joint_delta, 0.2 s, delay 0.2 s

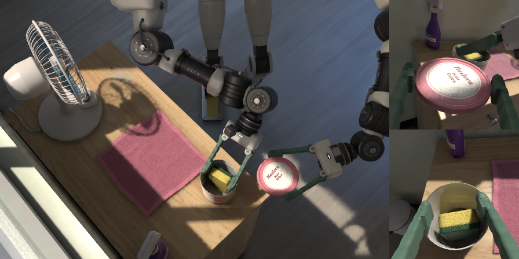R joints 83 6 -68 74 3 -100 89, 758 -139 121, 60 -50 -62, -64 -77 0, 71. L joints 93 19 -82 44 -19 49 -128, 775 29 136, 20 -96 -19, -98 -20 0, 117. Torso joints 451. Camera 1212 -197 1379, -43 0 -90, 7 100 -3

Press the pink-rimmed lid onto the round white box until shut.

R497500496494502508503501 L500500500499500501500491
